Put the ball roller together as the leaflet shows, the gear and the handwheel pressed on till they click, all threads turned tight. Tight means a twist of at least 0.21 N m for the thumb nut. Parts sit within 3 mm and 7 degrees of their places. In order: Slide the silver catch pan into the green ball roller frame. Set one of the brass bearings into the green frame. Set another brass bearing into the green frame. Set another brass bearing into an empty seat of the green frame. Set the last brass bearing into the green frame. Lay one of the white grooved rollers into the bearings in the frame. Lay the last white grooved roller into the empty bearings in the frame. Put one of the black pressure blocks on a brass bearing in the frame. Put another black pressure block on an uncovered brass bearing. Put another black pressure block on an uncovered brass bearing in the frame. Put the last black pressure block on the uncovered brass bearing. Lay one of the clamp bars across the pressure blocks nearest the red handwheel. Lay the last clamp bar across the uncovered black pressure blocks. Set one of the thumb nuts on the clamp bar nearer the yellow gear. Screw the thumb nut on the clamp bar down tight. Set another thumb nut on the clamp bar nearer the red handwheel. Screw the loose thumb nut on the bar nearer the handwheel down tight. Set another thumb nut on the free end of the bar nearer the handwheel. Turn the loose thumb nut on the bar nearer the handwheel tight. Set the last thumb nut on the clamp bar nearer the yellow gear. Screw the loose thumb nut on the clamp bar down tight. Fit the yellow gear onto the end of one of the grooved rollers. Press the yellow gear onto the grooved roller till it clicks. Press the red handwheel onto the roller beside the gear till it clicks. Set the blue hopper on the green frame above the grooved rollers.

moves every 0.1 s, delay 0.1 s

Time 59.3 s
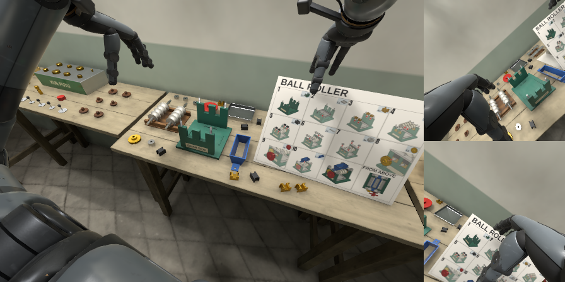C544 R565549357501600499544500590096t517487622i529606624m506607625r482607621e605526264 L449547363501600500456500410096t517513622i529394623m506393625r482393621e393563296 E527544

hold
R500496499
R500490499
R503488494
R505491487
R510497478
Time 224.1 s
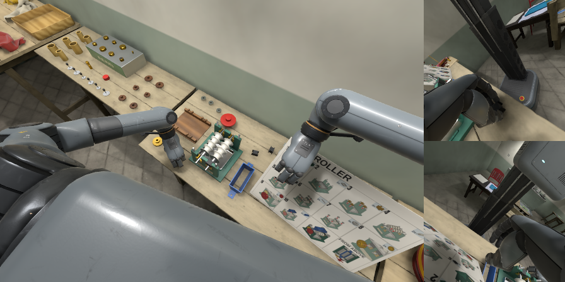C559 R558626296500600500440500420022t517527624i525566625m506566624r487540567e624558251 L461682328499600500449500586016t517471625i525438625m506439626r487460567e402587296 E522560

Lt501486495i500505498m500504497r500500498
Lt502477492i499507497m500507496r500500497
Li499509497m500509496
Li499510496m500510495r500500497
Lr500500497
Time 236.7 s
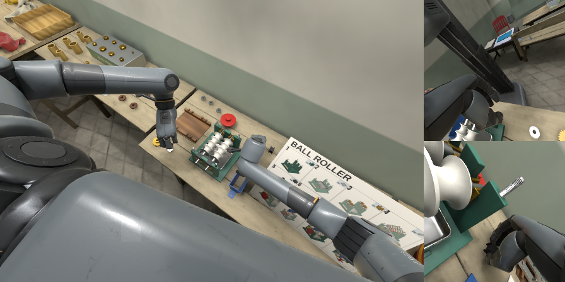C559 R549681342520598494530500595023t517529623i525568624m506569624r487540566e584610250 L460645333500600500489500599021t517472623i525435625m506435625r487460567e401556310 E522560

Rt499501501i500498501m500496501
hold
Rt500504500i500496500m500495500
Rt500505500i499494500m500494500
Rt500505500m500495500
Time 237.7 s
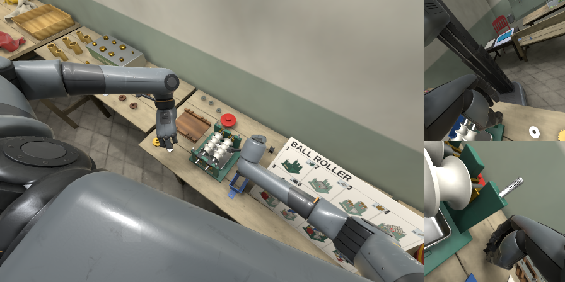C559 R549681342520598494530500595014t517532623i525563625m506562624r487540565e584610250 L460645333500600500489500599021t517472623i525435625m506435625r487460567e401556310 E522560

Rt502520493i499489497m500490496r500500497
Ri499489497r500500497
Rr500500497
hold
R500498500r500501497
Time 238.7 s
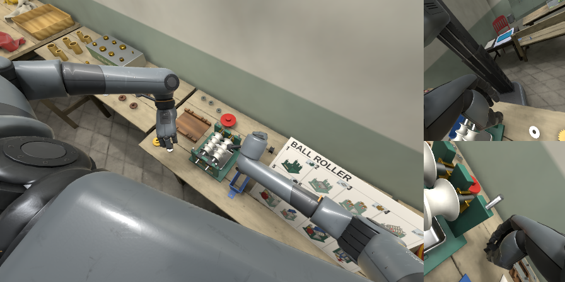C559 R547671342519598493533500594013t517532623i525563625m506562624r487542557e586608251 L460646333500600500489500599021t517472623i525435625m506435625r487460567e401556310 E522560

R484455505500507499500e490497514
R481455506499507499500e486497518
R479457507499507500500e482496520
R476462507500507500500e479495521
R474468507500506500500
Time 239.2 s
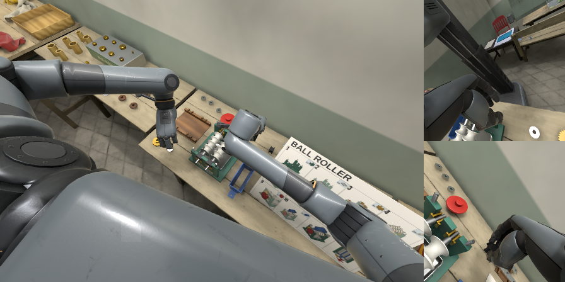C559 R536644345518598491547500588013t517532623i525563625m506562624r487542556e578606261 L460645333500600500489500599021t517472623i525435625m506435625r487460567e401556310 E522560

R475479507500505500500
R476489508500505500500
R479499507500504500500
R481508506500503500500
R486518504500504500500
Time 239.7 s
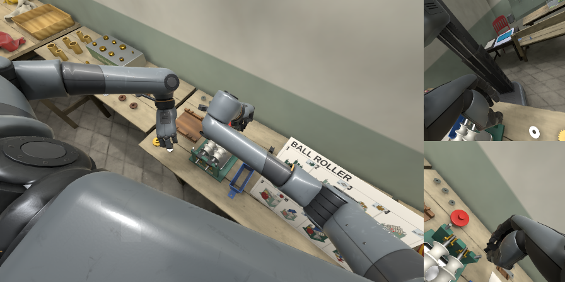C559 R524640349517598489554500584013t517532623i525563625m506562624r487542556e566604268 L460645333500600500489500599021t517472623i525435625m506435625r487460567e401556310 E522560

R491524502500504500500
R496523501
R499518500500501500500
R500510500
R500503500
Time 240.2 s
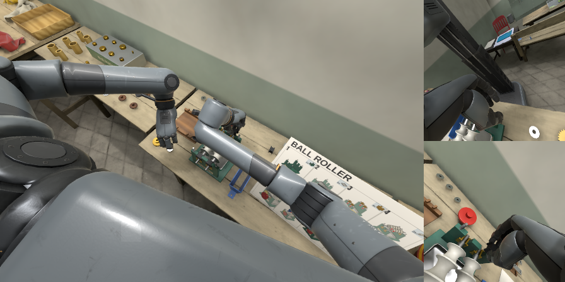C559 R521650349517598488558500582013t517532623i525563625m506562624r487542556e561604268 L460645333500600500489500599021t517472623i525435625m506435625r487460567e401556310 E522560

hold
hold
hold
R499500500501498500500
R497501501503495500500
R497501501503495499500
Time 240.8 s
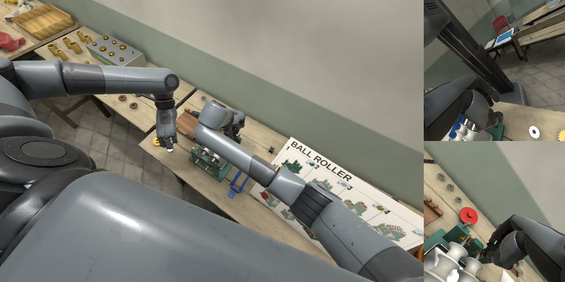C559 R520651350518598491554498584013t517532623i525563625m506562624r487542556e562605267 L460645333500600500489500599021t517472623i525435625m506435625r487460567e401556310 E522560

R498502500502497500500e505499501
R500503500
R500504500
R500505500
R500505500
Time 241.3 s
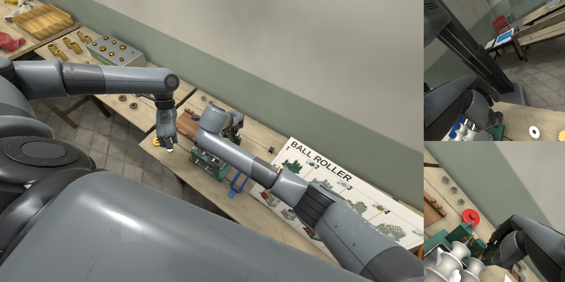C559 R520653350518598493552497585013t517532623i525563625m506562624r487542556e563605267 L460645333500600500489500599021t517472623i525435625m506435625r487460567e401556310 E522560

R500505500
R500506500
R500506500
R500506500
R500505500
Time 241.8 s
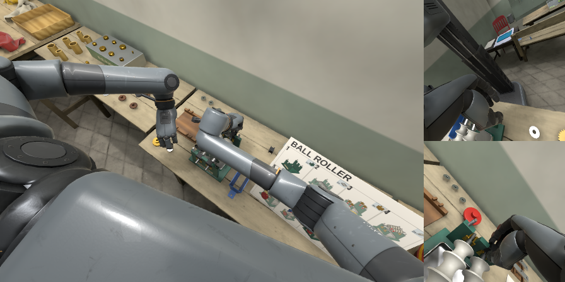C559 R520656350518598492552497585013t517532623i525563625m506562624r487542556e562605267 L460645333500600500489500599021t517472623i525435625m506435625r487460567e401556310 E522560

R500504500
R500503499
R500502499
R500501500
hold
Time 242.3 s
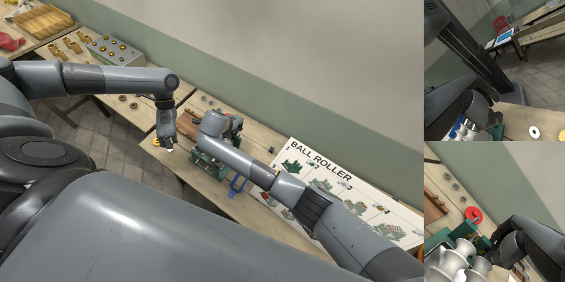C559 R520657350518598493552497585013t517532623i525563625m506562624r487542556e562605267 L460645333500600500489500599021t517472623i525435625m506435625r487460567e401556310 E522560

hold
Rt502513497i499493498m500493498r500501500
R500501500t500503499i500498499m500498499r500501500
Rt500499500i500501500m500501500r500499500
Rt500499500i500502500m500502500r500499500
Rt500499500i500502500m500502500
Rt500498500i500502500m500502500
R500499500 L500499500
R501491499500499500500 L501492500
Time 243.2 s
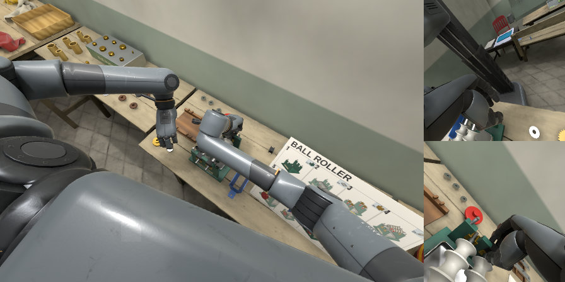C559 R520657350518598492552497585019t516530623i525566625m506565625r487542556e562605266 L460645333500600500489500599021t517472623i525435625m506435625r487460567e401556310 E522560

R504480498500498500500t500498500 L504485500500498500500i500499500m500499500
R512472496501495501500r500499503 L513483501500494500500
R520467493501491502500r500499505 L524484503500490501500t500501500e506496507
R527464490501488502500r500499508 L535484505500486501500i500499500
R530461490501487503500e541495487 L541484506499483501500i500499500m500499500
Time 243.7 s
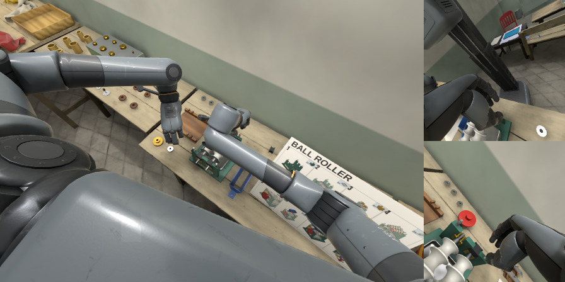C559 R530640347516599497539497592021t516528623i525566625m506565625r487540563e575606263 L472636335499600500471500596023t517473623i525434625m506434625r487460567e403553313 E522560

R530461490500487503500r500500505e540492486 L543484506499482501500t500501500
R529462489500487503500t501500500e536492485 L543484506500482501500i500499500m500499500
R530463488500487503500 L542485507500482501500
R532465488500487502500r500500501 L543487506500482501500t500501500i500499500m500499500
R535471488500488502500 L544491506500483501500
